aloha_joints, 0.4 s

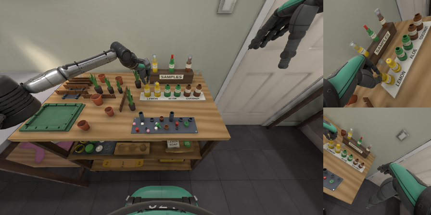R joints 89 71 -41 121 -98 103 -136, 421 -275 351, 0 -1 -100, 100 0 0, 96, tips 15 -12 123, 21 106 124, 4 106 125, -13 107 122, -28 104 102. L joints 87 33 -81 78 70 -55 17, 641 88 108, 2 0 -100, -87 49 -2, 0, tips 15 -36 124, 16 -57 125, 7 -44 75, -10 -40 66, -21 -39 60. Torso joints 254. Base. Head 0 42. Camera 128 0 465, 66 0 -75, 0 -100 0
[1.515, 0.584, -1.414, 1.359, 1.230, -0.963, 0.299, 0.00, 0.015, -0.036, 0.124, 0.016, -0.057, 0.125, 0.007, -0.044, 0.075, -0.010, -0.040, 0.066, -0.021, -0.039, 0.060, 1.558, 1.231, -0.714, 2.119, -1.718, 1.795, -2.380, 1.00, 0.015, -0.012, 0.123, 0.021, 0.106, 0.124, 0.004, 0.106, 0.125, -0.013, 0.107, 0.122, -0.028, 0.104, 0.102, 0.254, 0.000, 0.000, 0.000, 0.000, 0.733]

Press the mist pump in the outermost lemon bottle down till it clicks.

[1.498, 0.571, -1.420, 1.333, 1.232, -0.959, 0.286, 0.01, 0.016, -0.035, 0.124, 0.016, -0.058, 0.125, 0.007, -0.044, 0.075, -0.010, -0.040, 0.067, -0.021, -0.039, 0.060, 1.561, 1.218, -0.719, 2.105, -1.727, 1.799, -2.385, 1.00, 0.015, -0.012, 0.123, 0.021, 0.106, 0.124, 0.004, 0.106, 0.125, -0.013, 0.107, 0.122, -0.028, 0.104, 0.102, 0.252, 0.000, 0.000, 0.000, 0.000, 0.733]
